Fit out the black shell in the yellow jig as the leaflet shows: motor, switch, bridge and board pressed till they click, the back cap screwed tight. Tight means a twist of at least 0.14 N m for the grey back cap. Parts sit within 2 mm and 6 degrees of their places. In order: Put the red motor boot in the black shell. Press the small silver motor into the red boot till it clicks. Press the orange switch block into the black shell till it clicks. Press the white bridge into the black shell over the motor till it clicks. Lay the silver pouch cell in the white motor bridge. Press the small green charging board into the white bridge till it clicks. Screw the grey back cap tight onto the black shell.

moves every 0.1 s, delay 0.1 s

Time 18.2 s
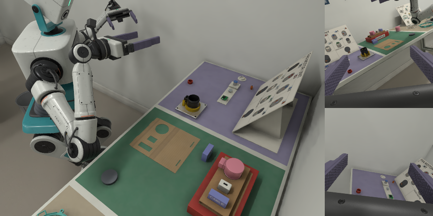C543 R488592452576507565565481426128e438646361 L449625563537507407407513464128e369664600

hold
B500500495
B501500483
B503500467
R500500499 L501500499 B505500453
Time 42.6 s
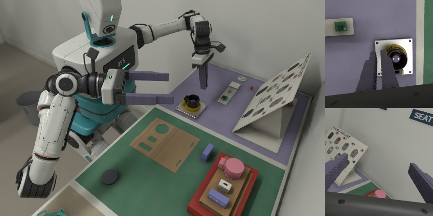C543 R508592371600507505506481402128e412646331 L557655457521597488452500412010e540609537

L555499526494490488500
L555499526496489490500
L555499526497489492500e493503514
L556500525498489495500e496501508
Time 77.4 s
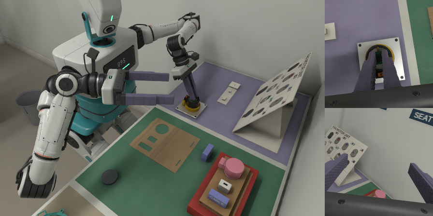C543 R508592371600507504506481402128e412646330 L540666448535590475442501419013e541611535

L500505500
L500506500
hold
L500500500
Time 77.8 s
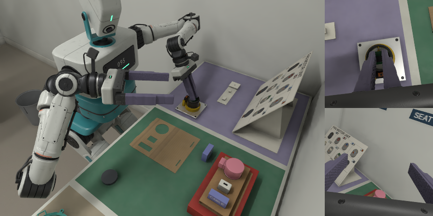C543 R507592372600507504506481402128e412646330 L540667448536590475442501419013e541612535

hold
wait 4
L500500500500500500514
L500501500500500500505
hold
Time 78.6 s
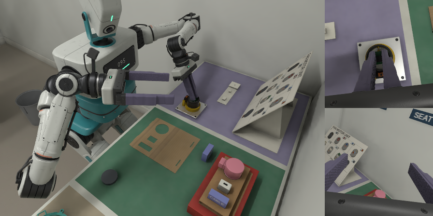C543 R508592371600507504506481402128e412646330 L540667448536590476442501419013e541611535

hold
L500500500
hold
hold
hold
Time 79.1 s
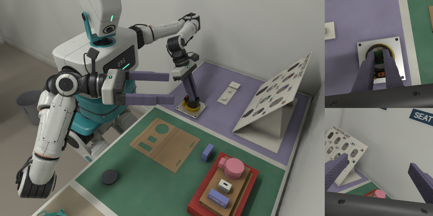C543 R508592371600507504506481402128e412646330 L540667448535590476442501419018e541612535

L500490500
L500480500
L499473499
L500472500
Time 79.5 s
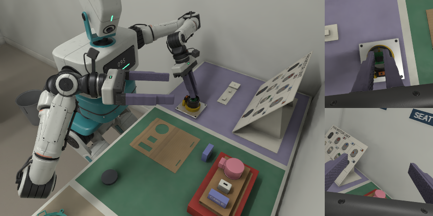C543 R508592371600507504506481402128e412646330 L540659448535590475442501419018e540608535

L500473500
L500477500
L500487499
L500496500
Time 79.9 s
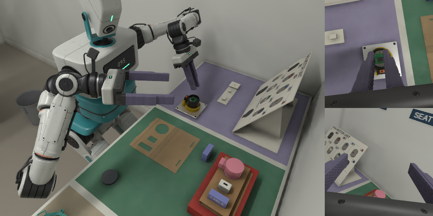C543 R508592371600507504506481402128e412646330 L540650448535590475442501419018e540604534

hold
hold
B499500500
B493500503
L500500500 B481500507
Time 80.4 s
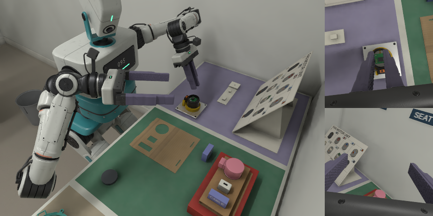C543 R507592372600507505506481402128e412646331 L539650448535590476442501419018e539604535

B466500512
B454499517
B446499520
B441499522
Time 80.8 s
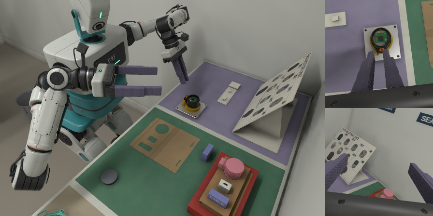C543 R495592384599507510511481402128e402646339 L523650462536590477446501416018e519604548

B440499523
B442499522
B448499519
B456499516
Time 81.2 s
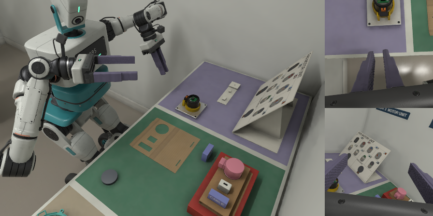C543 R477592401598507516517481403128e387646349 L500650480538590480452501413018e491604566

B467499513
B480500508
B494500501
B501500492
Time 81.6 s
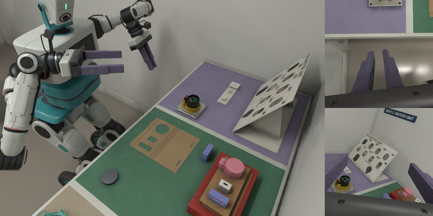C543 R470592407598507518519481404128e381646352 L491650487539590481454501411018e479604572

B503500480
B503500468
B503500457
R500500499 L500500499 B503500447
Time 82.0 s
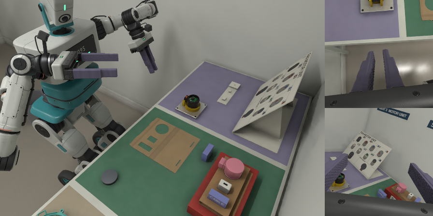C543 R464592398599507509511481402128e371646352 L492650476537590477446501416018e488604562

R499500499 B504500438
L500500499 B504499431
L500500499 B505499427
B505500425
